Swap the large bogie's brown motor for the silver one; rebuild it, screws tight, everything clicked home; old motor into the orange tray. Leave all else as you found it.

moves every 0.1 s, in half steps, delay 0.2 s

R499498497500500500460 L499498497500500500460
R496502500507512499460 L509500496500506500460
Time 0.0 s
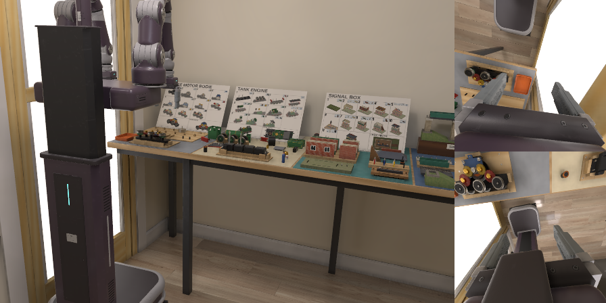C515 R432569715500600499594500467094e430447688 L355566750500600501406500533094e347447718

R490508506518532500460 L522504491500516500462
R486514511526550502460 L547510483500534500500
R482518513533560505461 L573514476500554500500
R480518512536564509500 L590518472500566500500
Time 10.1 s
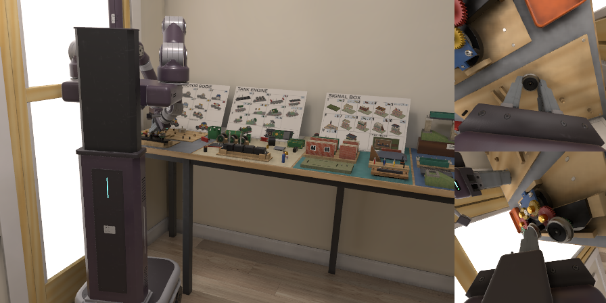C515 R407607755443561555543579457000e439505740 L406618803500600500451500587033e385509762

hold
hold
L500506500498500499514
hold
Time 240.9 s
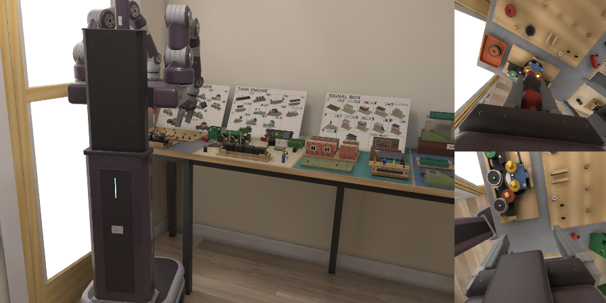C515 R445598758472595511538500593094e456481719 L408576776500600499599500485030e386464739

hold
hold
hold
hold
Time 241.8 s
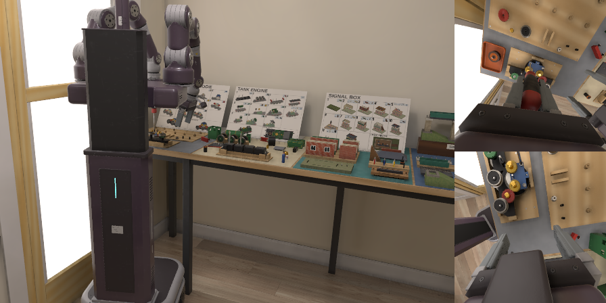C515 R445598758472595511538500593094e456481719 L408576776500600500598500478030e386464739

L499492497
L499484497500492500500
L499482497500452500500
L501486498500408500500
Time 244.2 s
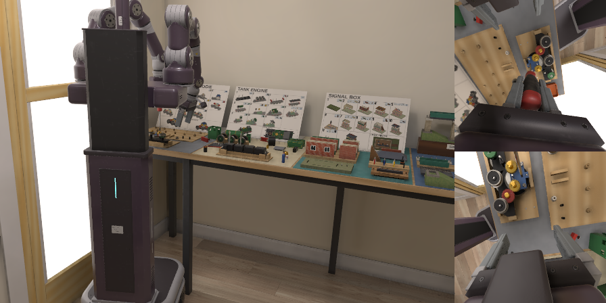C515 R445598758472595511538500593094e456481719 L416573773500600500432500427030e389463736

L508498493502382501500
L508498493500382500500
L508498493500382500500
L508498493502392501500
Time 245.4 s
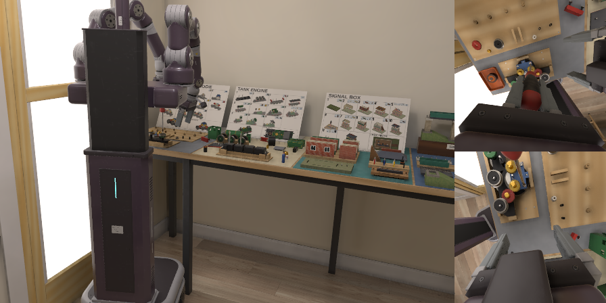C515 R445598758472595511538500593094e456481719 L419575771500600499563500422030e391464735

L497504501501616498500
L497504501498620499500
L498504499500622500500
L498504499500622500500
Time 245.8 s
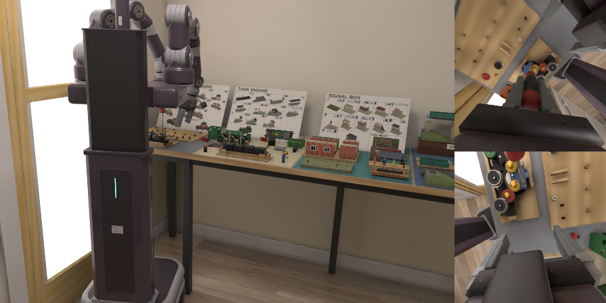C515 R445598758472595511538500593094e456481719 L419575772500600499498500400030e392465736

L498504499500622500500
L498504499500622500500
L498504499500622500500
L498504499500622500500
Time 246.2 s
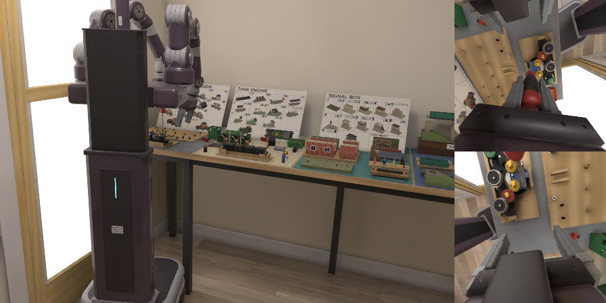C515 R445598758472595511538500593094e456481719 L420575772500600500421500439030e392465736

L498504499500622500500
L499504497502622501500
L499504497502622501500
L499504497502622501500
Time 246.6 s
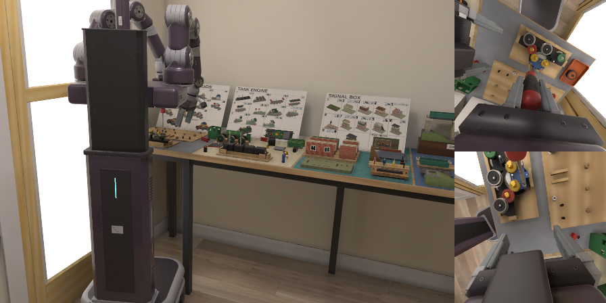C515 R445598758472595511538500593094e456481719 L420575772500600499403501522030e392465736

L496504498500622500500
L496504498500622500500
L496504498502622501500
L497504496503622499500
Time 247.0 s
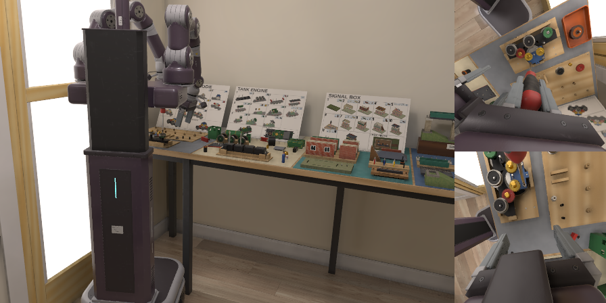C515 R445598758472595511538500593094e456481719 L420575772501600499456501590030e392465736

L496504498503622499500
L496504498503622499500
L496504498503622499500
L496504498503622499500
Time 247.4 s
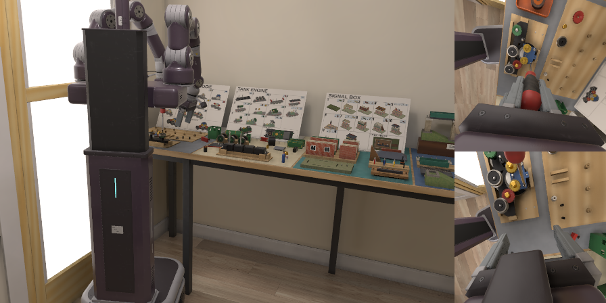C515 R445598758472595511538500593094e456481719 L420575771501600499542501591030e392465736

L496504498503622499500
L496504500503622499500
L497504501503622499500
L497502501501612498500
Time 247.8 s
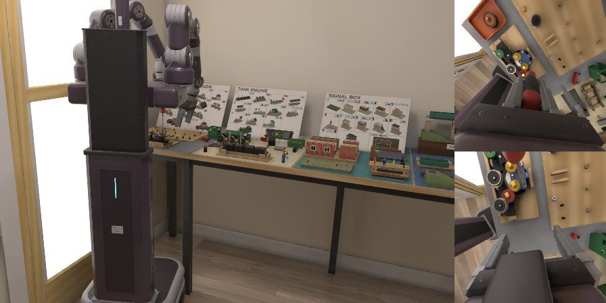C515 R445598758472595511538500593094e456481719 L420575771500600499597500525030e392465736

L498494499503564499500
L498486499503504499500
L500486500503444499500
L499492497500404500500
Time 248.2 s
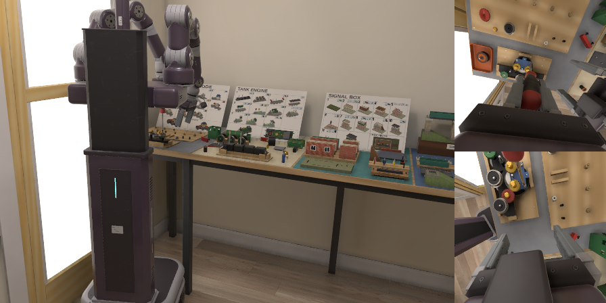C515 R445598758472595511538501593094e456481719 L420575771500600499594500466030e392465736

L499498497500386500500
L501498498502382501500
L500498500501382503500
L498498499499382502500
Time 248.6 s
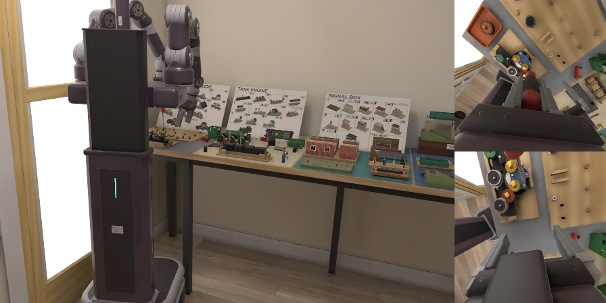C515 R445598758472595511538500593094e456481719 L420574771501600500594499534030e391464735

L498498499500382500500
L498498499502382501500
L498498499502382501500
L498498499500382500500
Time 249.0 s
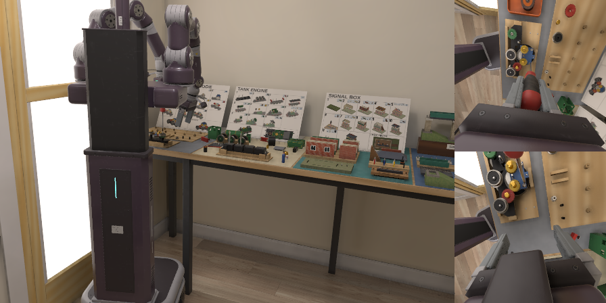C515 R445598758472595511538500593094e456481719 L420574772500600500535500594030e391464735

L498498499500382500500
L497498501500382500500
L498498499502382501500
L498498499502382501500
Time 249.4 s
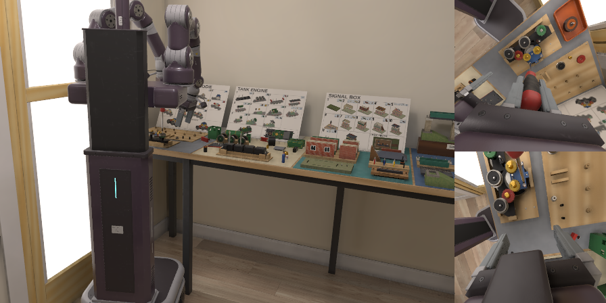C515 R445598758472595511538500593094e456481719 L420574772500600500451500587030e391464735

L498498499500382500500
L496498498500382500500
L496498498500382500500
L496498498502382501500
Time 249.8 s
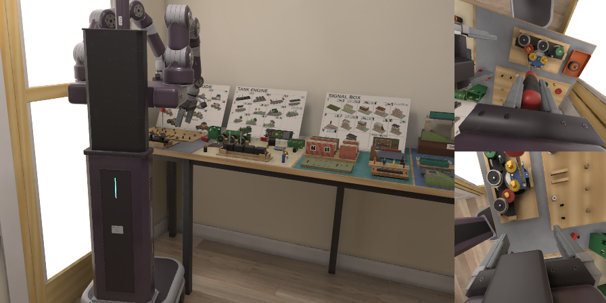C515 R445598758472595511538500593094e456481719 L420574772500600500402500520030e391464735

L497498496502382501500
L497498496502382501500
L497498496500382500500
L497498496500390500500
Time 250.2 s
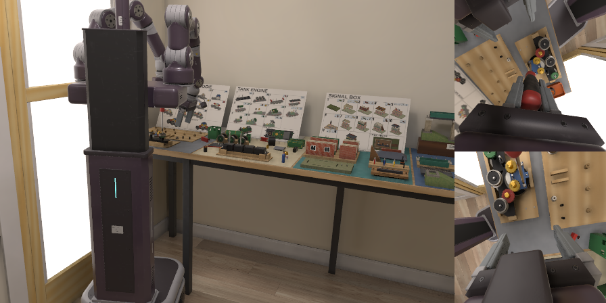C515 R445598758472595511538500593094e456481719 L420574772499600500421499438030e391464735

L497498496502430501500
L499498497502474501500
hold
hold
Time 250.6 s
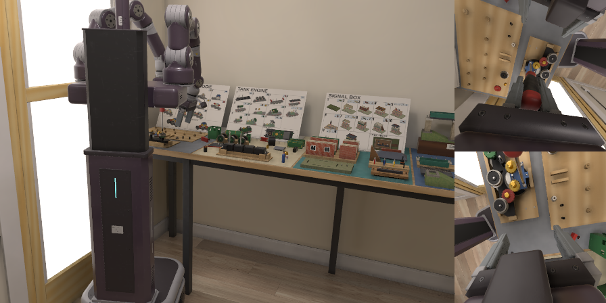C515 R445598758472595511538500593094e456481719 L419574772499600500473500404030e391464735

L498506499
L498514499500508500500
L501512498500548500500
L501504498500592500500
